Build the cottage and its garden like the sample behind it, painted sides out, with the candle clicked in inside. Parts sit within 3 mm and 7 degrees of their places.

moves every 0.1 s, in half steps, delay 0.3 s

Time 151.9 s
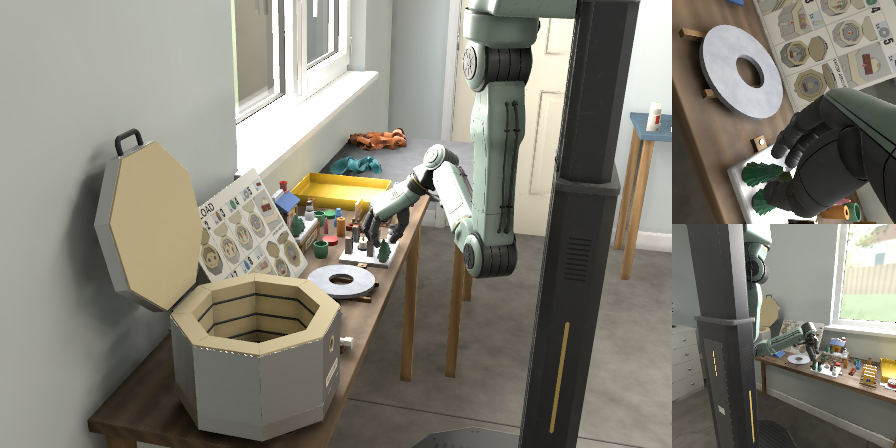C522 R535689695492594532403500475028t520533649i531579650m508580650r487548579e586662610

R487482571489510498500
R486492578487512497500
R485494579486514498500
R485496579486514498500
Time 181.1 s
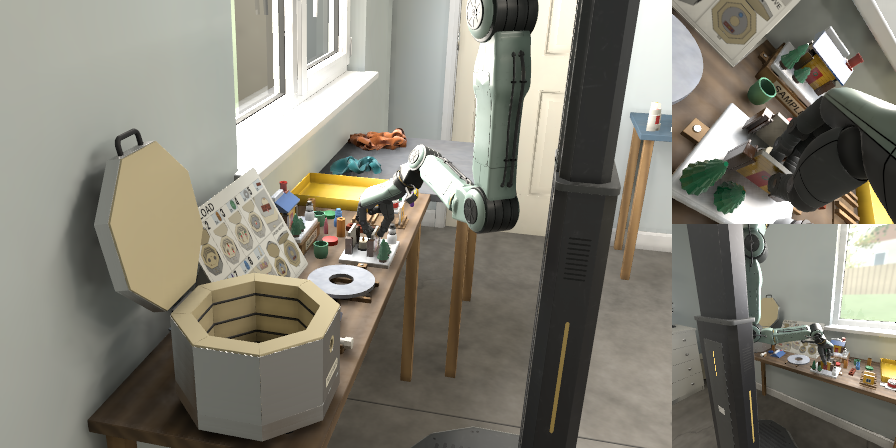C522 R530692714502598521405496529010t519541648i531570650m509571650r487551567e586638616

R500474500r500498508
R502454507r500499506
R505442528497500500500r500500504
R510444553494498500500r500500503
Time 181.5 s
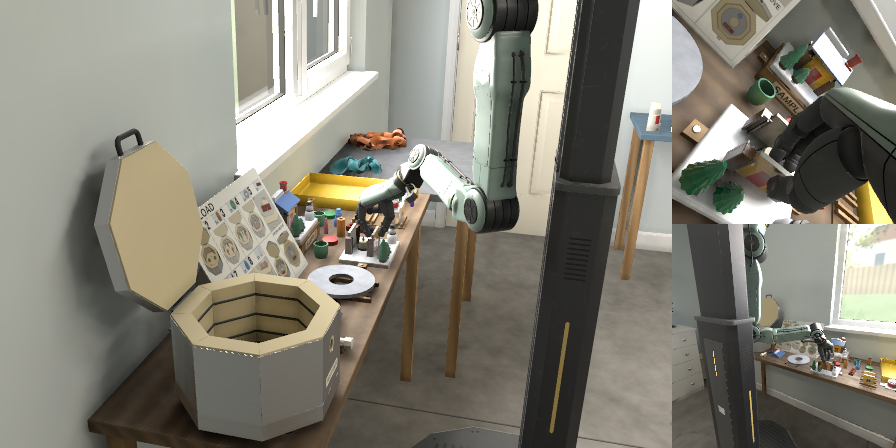C522 R530691714502598521405496529014t519539649i531573650m509573650r487549574e586638616

R516460580492498501500
R519480598489498501500
R521492605489498501500
R522496603489498501500
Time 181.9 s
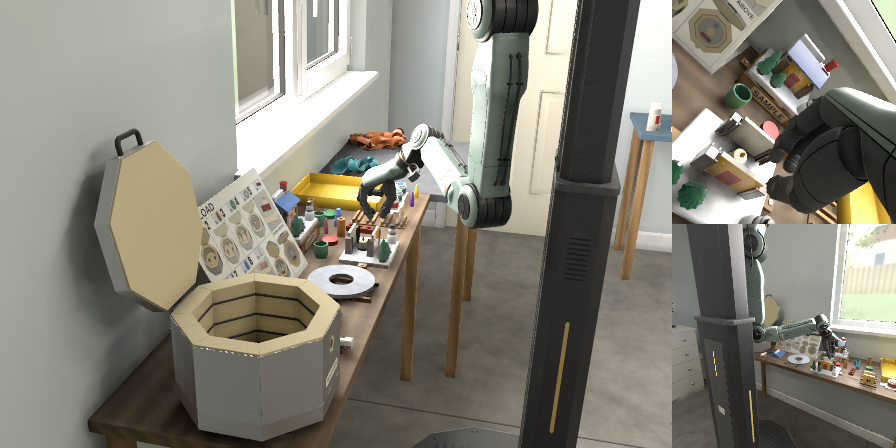C522 R531679722501598519404496529014t519539649i531573650m509573650r487548579e583638623

R521500602492498501500
R520506599492498501500
R520510593492500501500
R518514587493500499500
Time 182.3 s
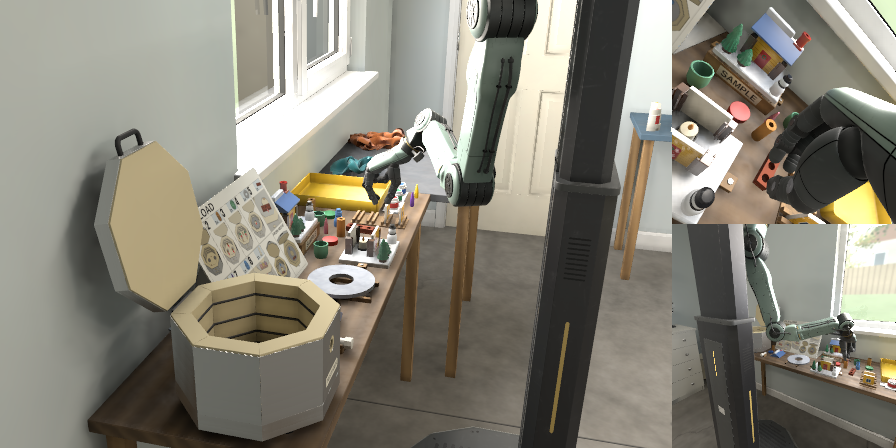C522 R536678744500600510404498527014t519539649i531573650m509573650r487548580e579635648

R514520573494498500500
R510526562497498500500
R510530550497500500500
R508532533
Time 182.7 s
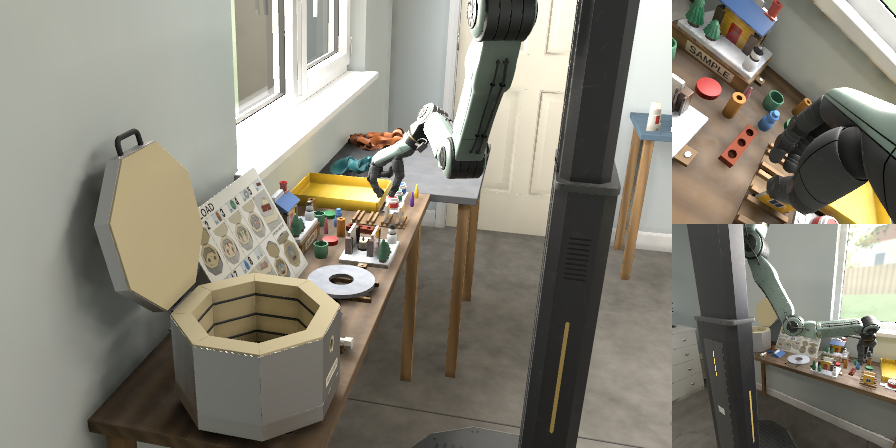C522 R540681764500600503404499526014t519539649i531573650m509573650r487548580e579626672

R506528518500500500500
R500516506
R498504499501500498500
R498500499
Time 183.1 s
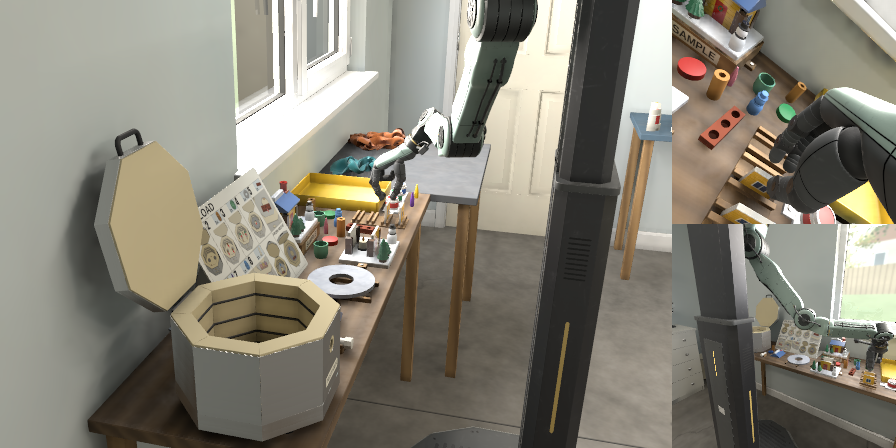C522 R542688774499600500403500526014t519539649i531573650m509573650r487548580e579617686

hold
R500504500
R500514500
R500520500500498500500
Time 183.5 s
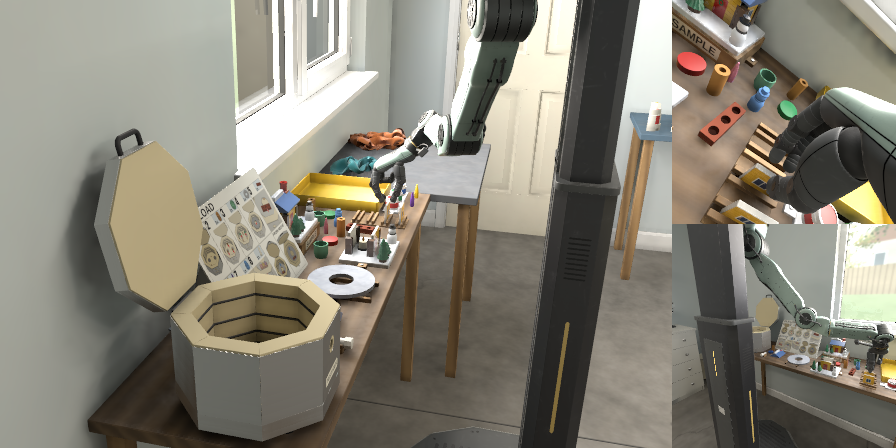C522 R542689774500600500403500525014t519539649i531573650m509573650r487548580e579616687

R500520500
R500518500
hold
R500502500
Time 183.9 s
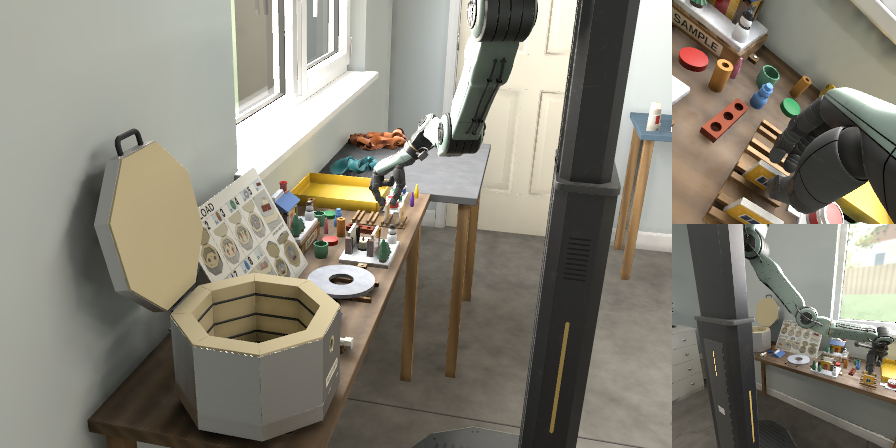C522 R542692774500600500403500525014t519539649i531573650m509573650r487548580e579615688

hold
hold
Rt500503500i500496499m500498500
Rt500505500i500493499m500495500
hold
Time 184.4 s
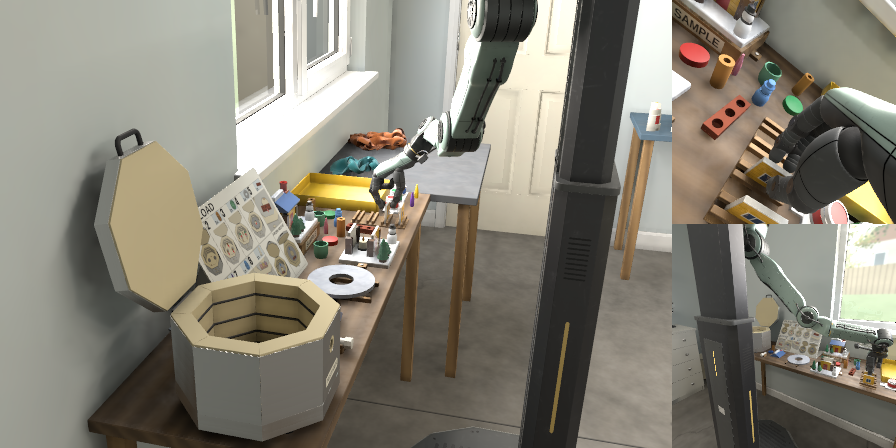C522 R542694774500600500403500525014t519539649i531573650m509573650r487548580e579614689

Rt500505500i499495500m500495500
Rt501500500i499501500m500495500
Rm500495500
Rt501505498i500498499m499499499
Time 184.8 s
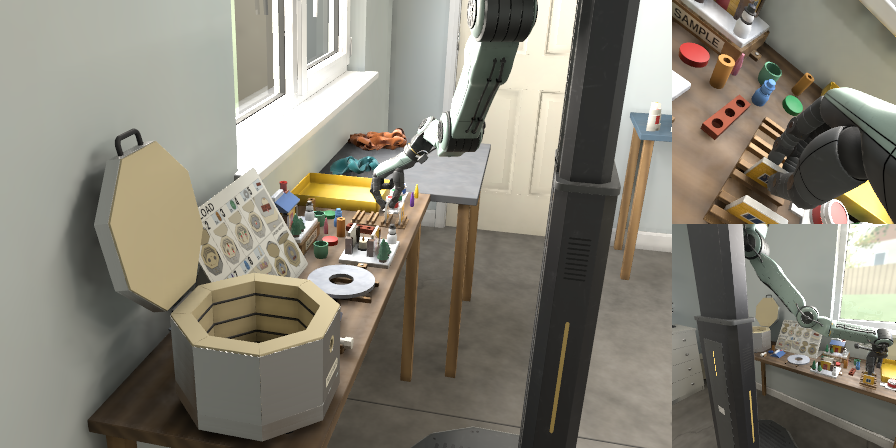C522 R542694774500600500403500525006t519543649i531567650m509568650r487548580e579614689

Rt501511497i500495499m499498498r500501497
Rt501516495i499493498m499497497r500500496
Rt501514496m500495497
R500494500r500500497
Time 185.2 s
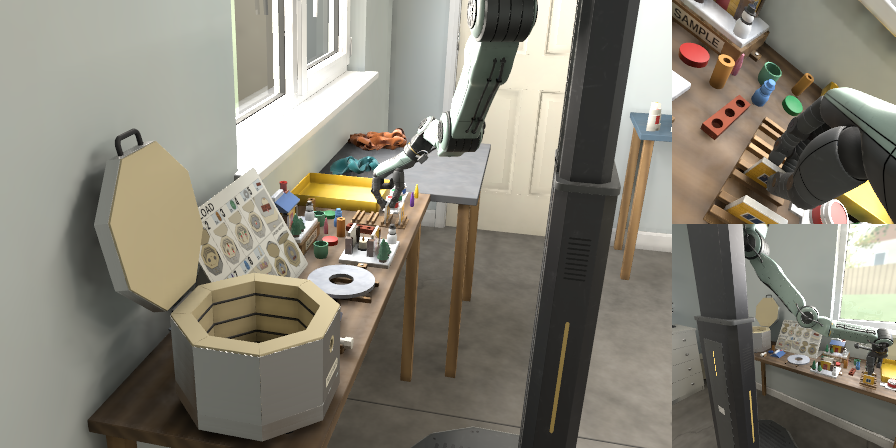C522 R542694774500600500403500525005t520543649i531567650m508566650r487548580e579614689

R500474500t501512496r500500497
R500456497500504500500r500500497
R496450489500512500500r500500497
R491452479500520500500r500501497
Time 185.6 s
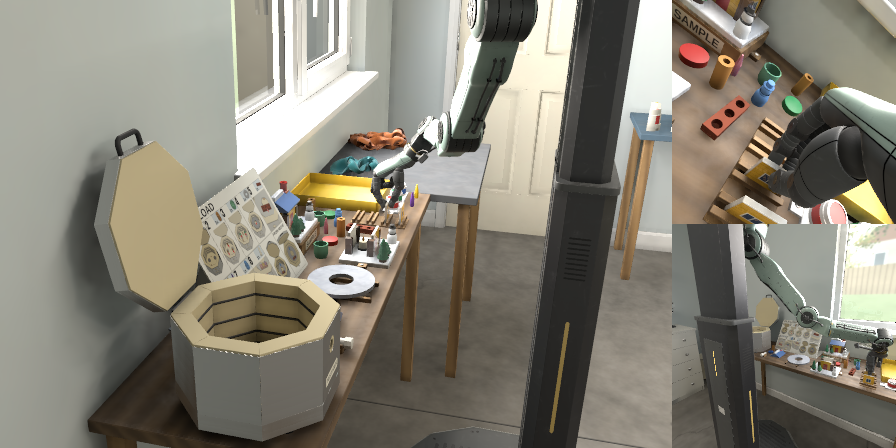C522 R542693774500600500403500525002t519545648i531566650m509567649r487549575e579615689

R489458470500524500500
R485466459500528500500r500501497
R485472450499532502500
R482478445499536502500
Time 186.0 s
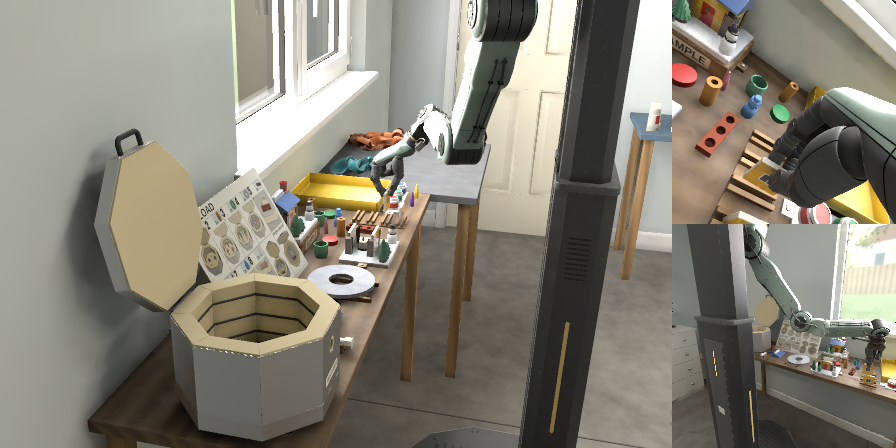C522 R541682771500600500406500535002t519545648i531566650m509567649r487549571e579620681

R480482443500536500500i499493498r500501498
R480488443498536499500
R482490445498536499500
R483492446500536500500
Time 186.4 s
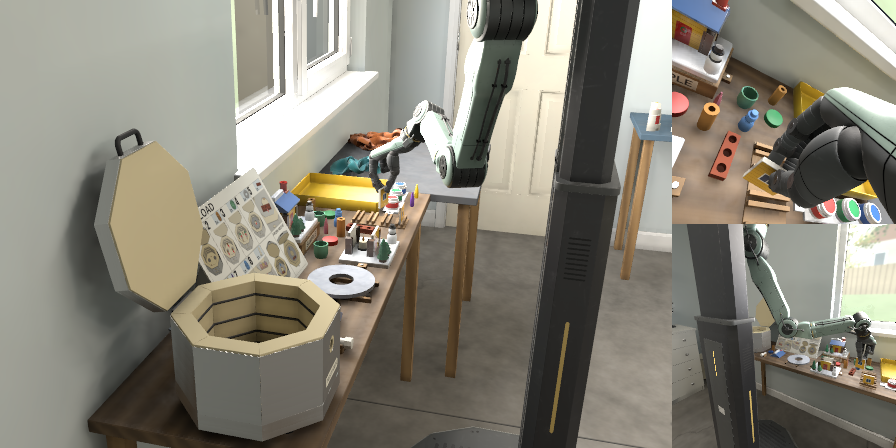C522 R537676760500600500418499558002t519545648i531566650m509567649r487550569e578629665

R482492448500538500500
R482494448500538500500
R480496446499536502500
R482498448499536502500
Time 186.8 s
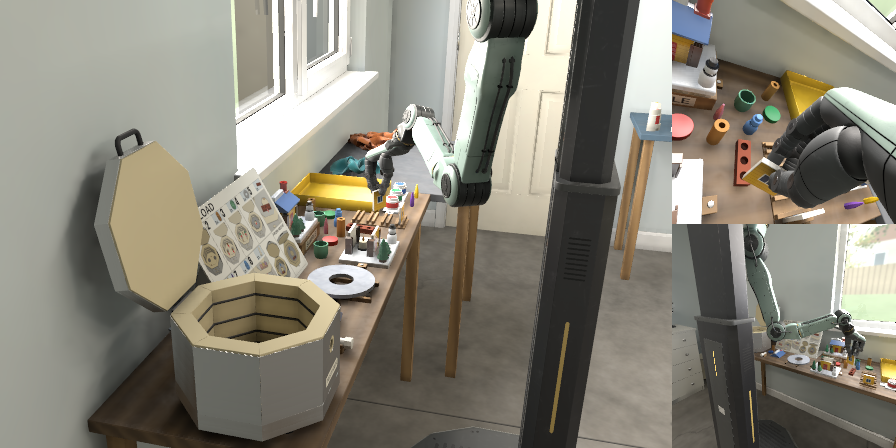C522 R533674748500600500438500578002t519545648i531566650m509567649r487551567e577635648

R482498448500536500500
R482498445500536500500
R482498445498536499500
R480500443498538499500
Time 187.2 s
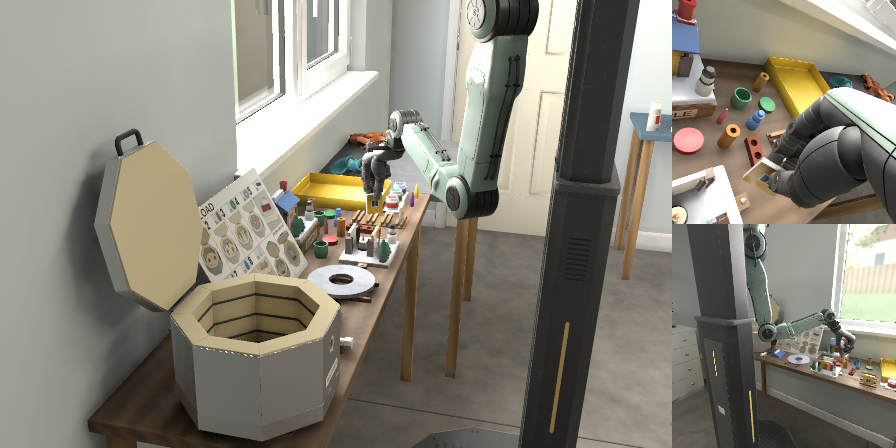C522 R529673736499600500462499593002t519545648i531566650m509567649r487551567e579637635

R480502443499538502500
R480504441499536502500
R480506438498536499500
R478510436498534499500
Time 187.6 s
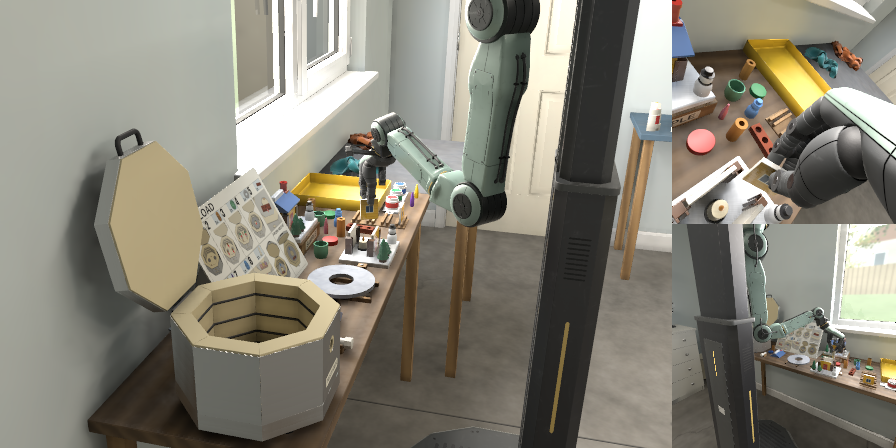C522 R525673724500600501490499600002t519545648i531566650m509567649r487551567e581638627

R479516442497530500500
R486522461497522500500
R491524479497514500500
R497514492
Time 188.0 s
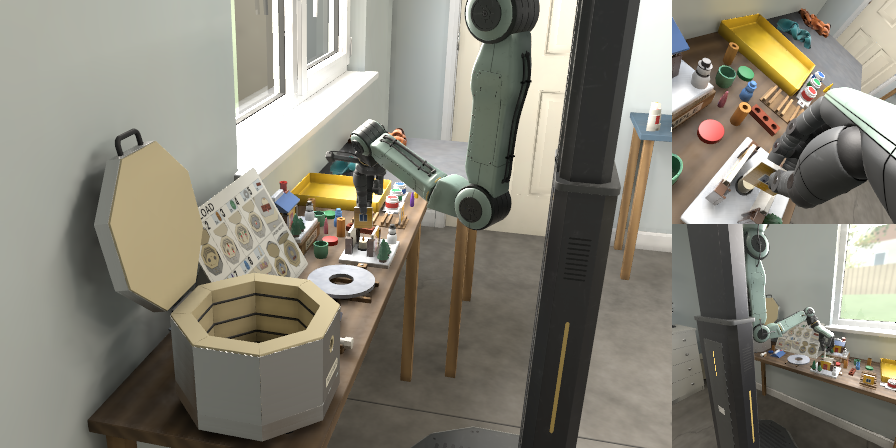C522 R521674710500600501517499599002t519545648i531566650m509567649r487551567e583638624

hold
R500500500
hold
R500502500500500500500
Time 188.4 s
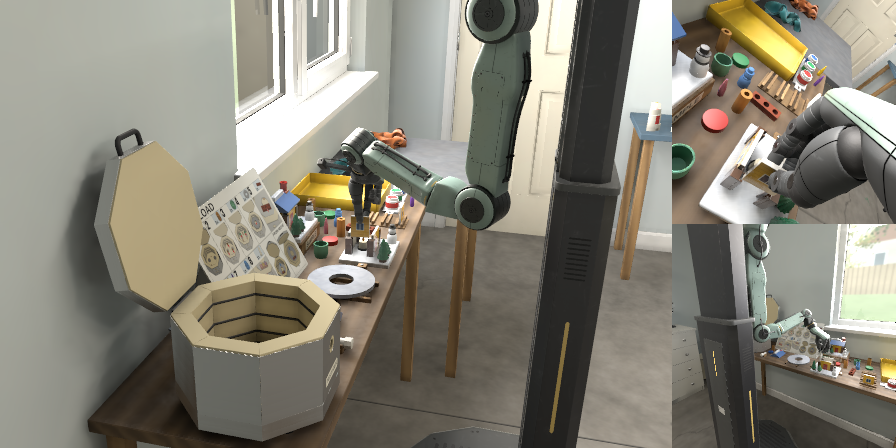C522 R519678706500600500526500597002t519545648i531566650m509567649r487551567e583638624

R501504498504504501500
R501506498507506504500
R501510498506506502500t502511497i498493497r500501500
R503514500
R500520500
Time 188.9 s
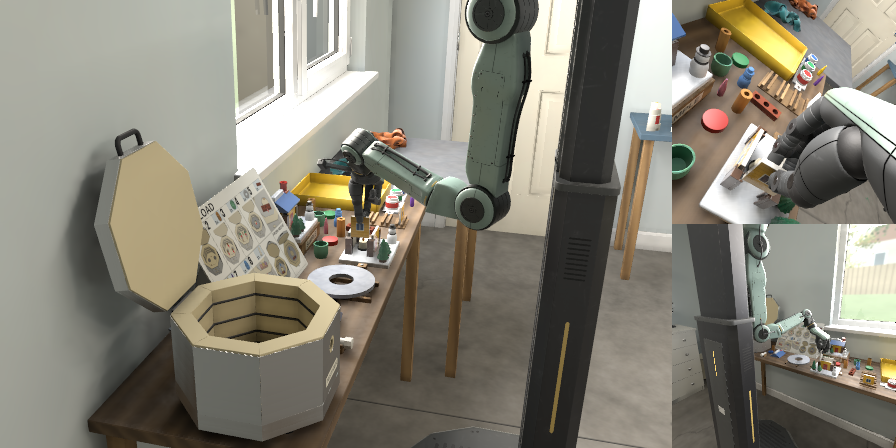C522 R519678706499600501527499596002t519545648i531566650m509567649r487551567e583638624

R500528500
R500540500
R500544500
R501538498
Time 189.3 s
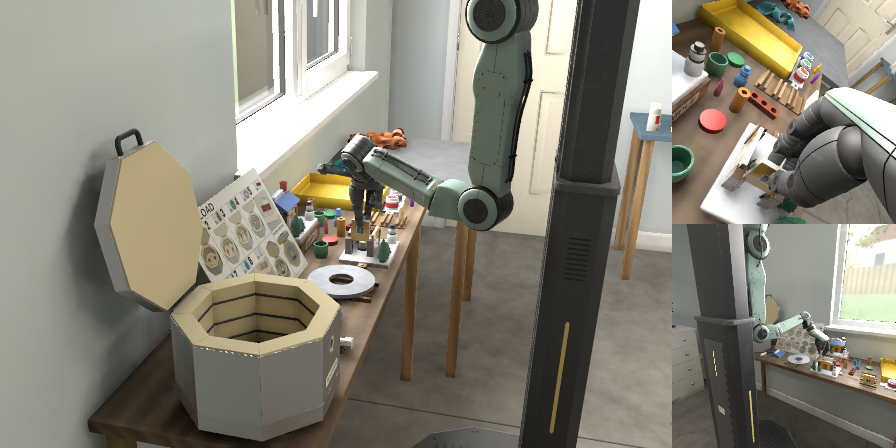C522 R519681706498600504530497595002t519545649i531566650m509567649r487552567e584638623

R500526500
R500512500
hold
hold
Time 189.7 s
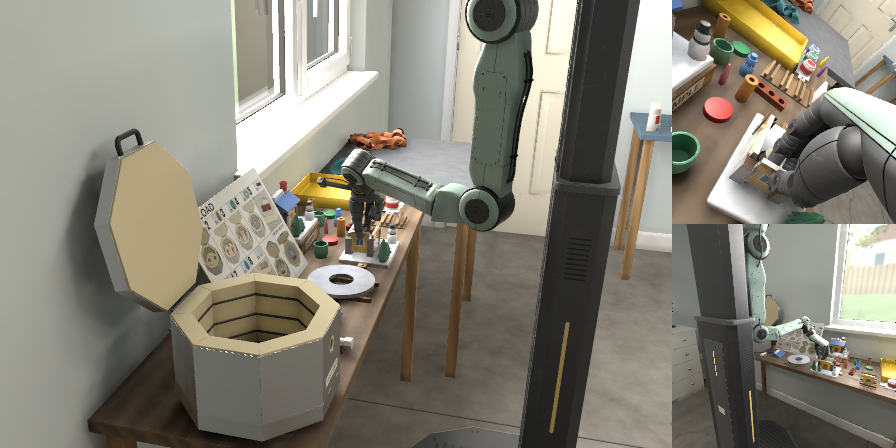C522 R519690706499600504530497595002t519545649i531566650m509567649r487552567e585638623

Rt501508497i499495498m499497499
Rt500502500i500499500m500499500
Rt500499500i500501500m500501500
hold
Rt500499500i500501500m500501500
Ri500501500m500501500
Rt500497500i500504500m500504500
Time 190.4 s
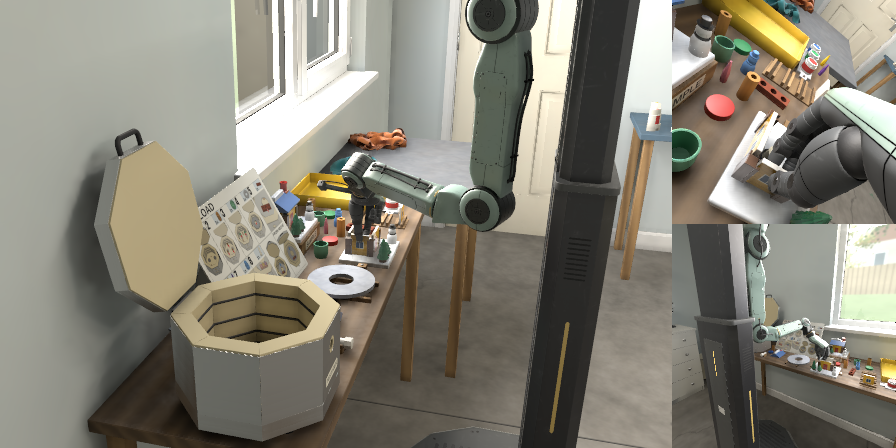C522 R519692706498600504529497596004t519543649i531566650m509567650r487552567e585638623

Rt500496500
Rt500497500i500504500r500499502
Rr500498506
R500494500t501500500r500497508
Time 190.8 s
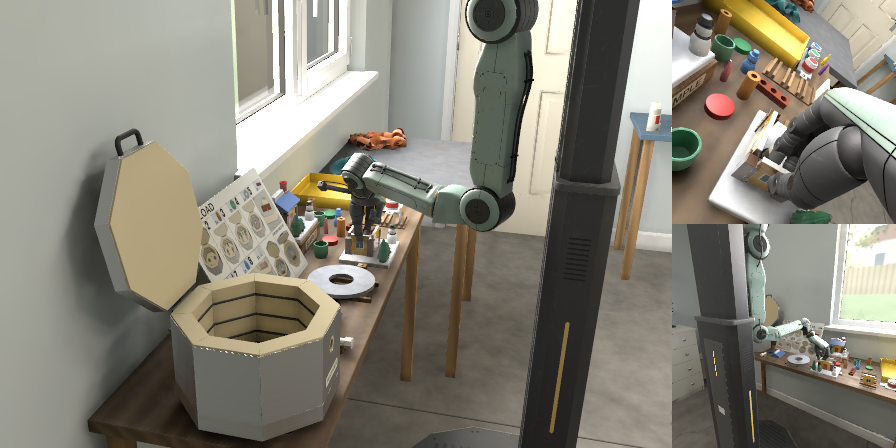C522 R519692706498600504529497596009t519541649i531569650m509570649r487552567e585638622

R500476500i500501500r500498508
R502460504502504501500r500499506
R512458526500514503500r500500504
R523466546500526503500m499501500
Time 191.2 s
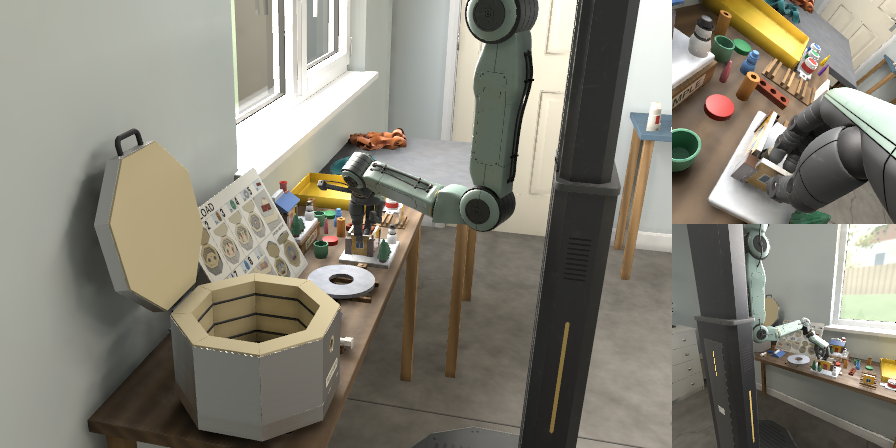C522 R519691706498600504529497595014t519539649i531572650m509572649r487549574e585638622

R528478556502534504500
R530490557502536504500r500500501
R530494554502536504500
R529496552503536503500
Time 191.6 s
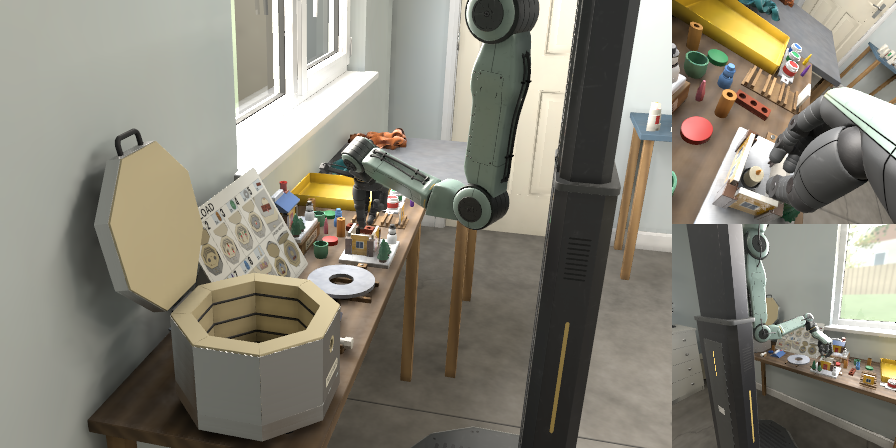C522 R523682713497600505543497590014t520539649i531572650m508572649r487549579e582638625

R528498550503536503500
R525498551503536503500
R525500548503536503500
R525500548504534501500
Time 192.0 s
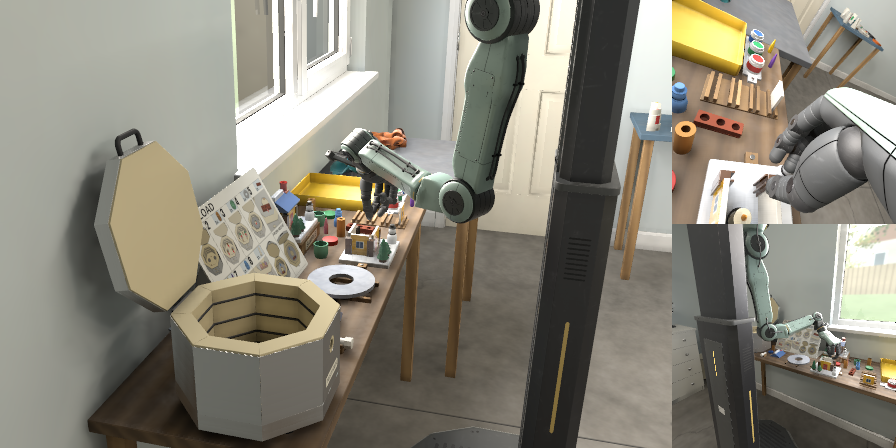C522 R529681725495600507566498575014t520539649i531572650m508573649r487548580e575637632

R525500548504534501500
R523500546503536503500
R525500545503536503500
R525500548504536501500
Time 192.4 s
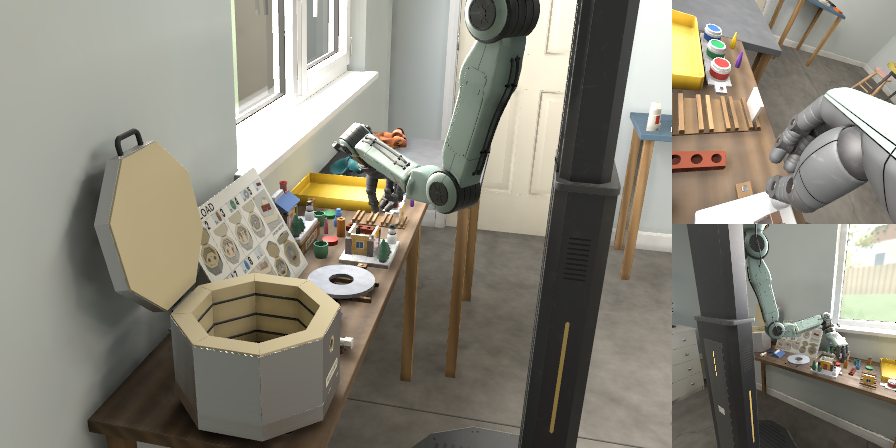C522 R535681736495599511584498555014t520539649i531572650m508573649r487548580e569636641

R525502548504536501500
R524504549504534501500
R524504549504534501500
R525504551506536500500
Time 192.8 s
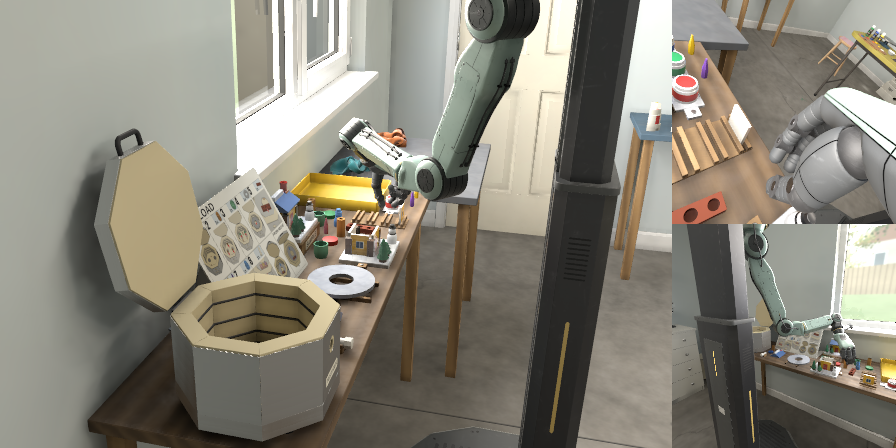C522 R541682746497599515596499529014t520539649i531572650m508573649r487548580e563632652

R527506552506536500500
R528508553504534501500
R527510552504532501500
R522514548504528501500
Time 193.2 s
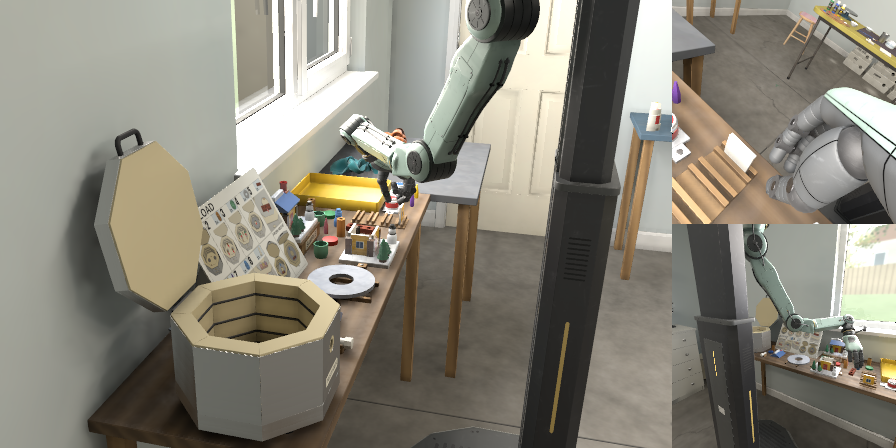C522 R546683758501598519600499502014t520539649i531572650m508573649r487548580e559626666

R517518536503520500500
R511520520503514500500
R505512507
R500502500500502500500
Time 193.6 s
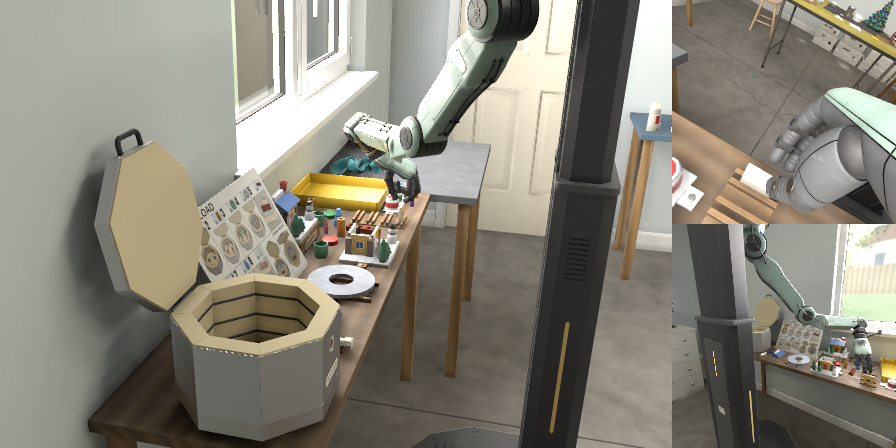C522 R552686769505598521598500479014t520539649i531572650m508573649r487548580e555615681

hold
R500500500
R500502500
R499512502500498500500
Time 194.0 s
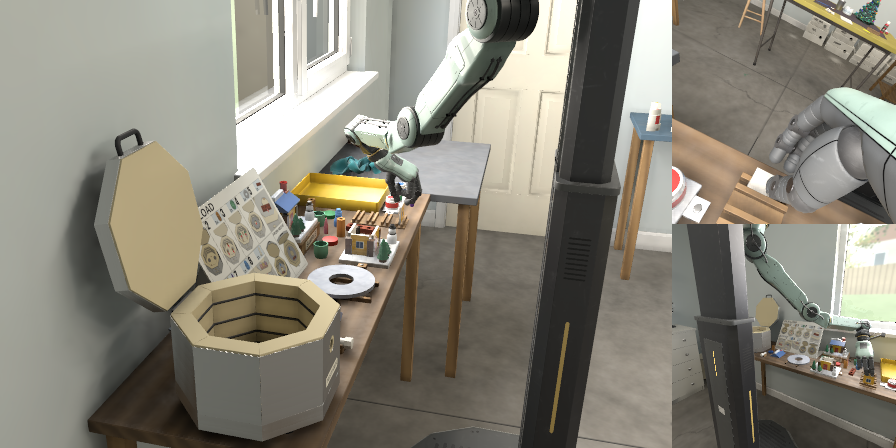C522 R553688771506597522597500474014t520539649i531572650m508573649r487548580e554611687

R499524502500496500500
R500530500500496500500
R500526500
R500514500
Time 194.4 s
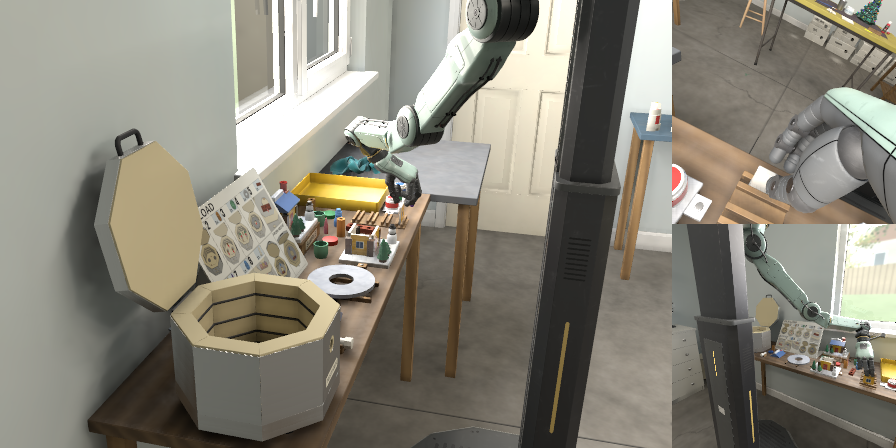C522 R553690771506597522597500475014t520539649i531572650m508573649r487548580e553610687

R500504500
R500500500
hold
Rt500502499i500499500m500499500
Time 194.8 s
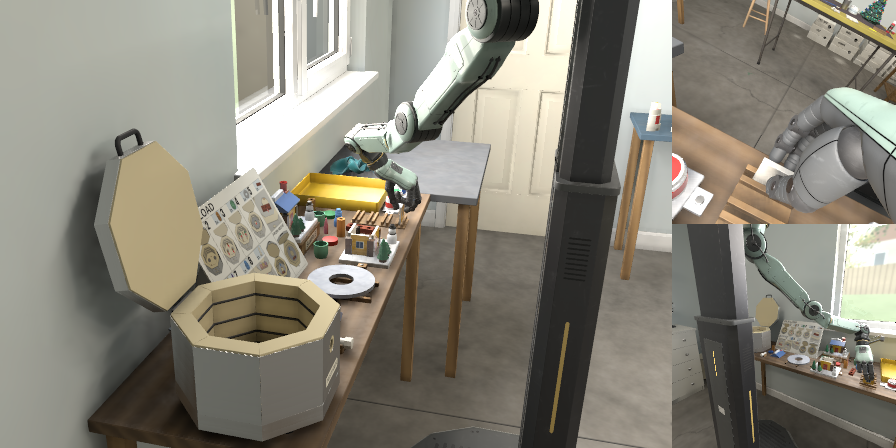C522 R553695771505597522597500476014t520539649i531572650m508573649r487548580e553608689

Rt500506499i500496500m500496500
Rt500505500
Ri500495500m500496500
Rt500503500i500495500m500496500
Rt500499500i500495500m500496500
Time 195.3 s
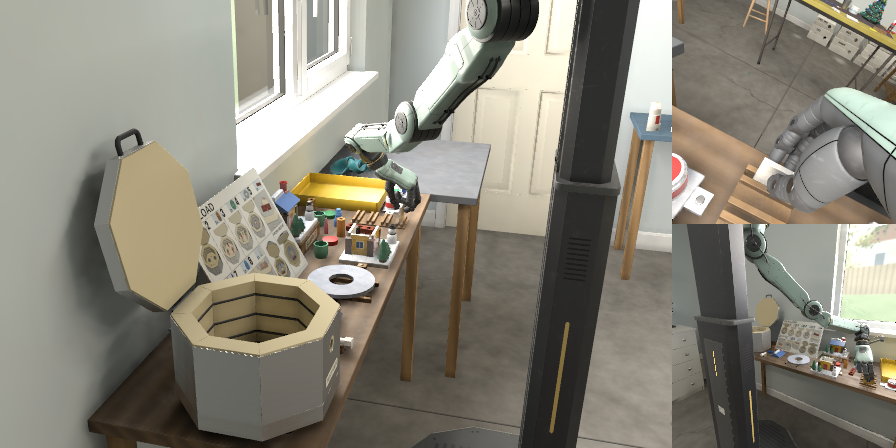C522 R553695771505597522597500476009t520543648i531570650m508571650r487548580e553608689

Ri500501500m500495500
Rt500506498i499498499m500499499
Rt501512497i499497499m500499499r500500497
Rt501516495i499494498m500497498r500500496
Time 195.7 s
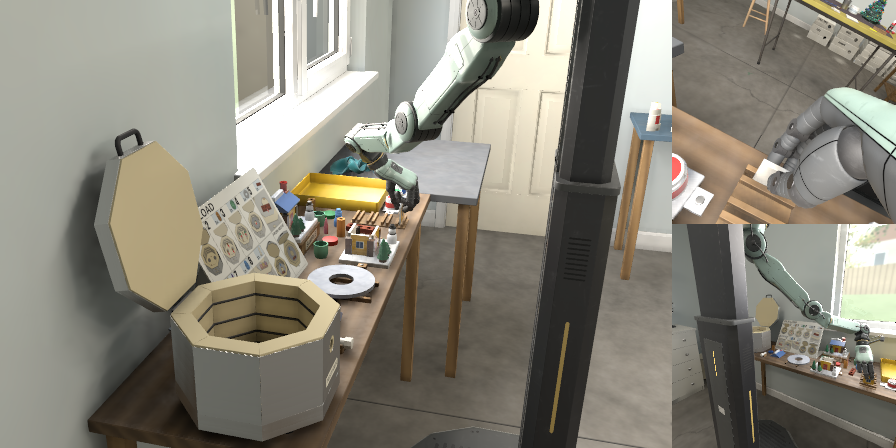C522 R553694771505597522597500476005t520543649i531566650m508567650r487548580e553608689

R500498500t501513496m500496498
R500480500i498492497m500494497r500500497
R500460500r500500497
R494458492500490500500t501512496r500500497
